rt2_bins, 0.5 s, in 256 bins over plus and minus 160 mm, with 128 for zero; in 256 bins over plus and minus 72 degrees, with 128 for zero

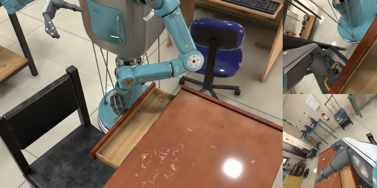R 455 117 539, 12 98 -14, 93 -16 -33, 96, tips 15 -12 123, 21 106 124, 4 106 125. L 343 196 11, 32 29 -90, 16 92 35, 17, tips 17 -20 125, 21 -51 126, 4 -53 126. Camera 1043 832 1110, -56 -40 -72, -56 83 -3

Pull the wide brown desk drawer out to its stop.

0 128 128 128 128 128 128 0 128 128 128 128 128 128 128 128 128 128 48 128 123 124 116 255 128 115 125 127 136 124 128 130 126
